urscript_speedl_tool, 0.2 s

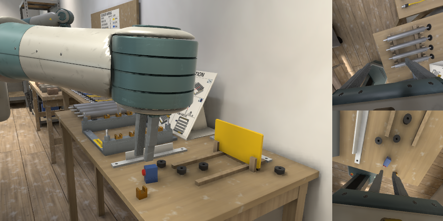R -57 280 648, -10 99 -6, 66 2 -75, 33. L -497 125 1359, 0 100 0, 91 0 41, 128. Base. Camera 375, 0 24 97, 100 -1 0

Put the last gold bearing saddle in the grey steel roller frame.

speedl(in_tool([-0.074, 0.103, 0.063, 0.00, -0.04, 0.40]), a=5) # right
rq_move(189) # right
speedl(in_tool([0.000, 0.000, 0.000, 0.00, 0.00, 0.00]), a=5) # left
rq_move(0) # left
set_base([0.000, 0.000, 0.00])
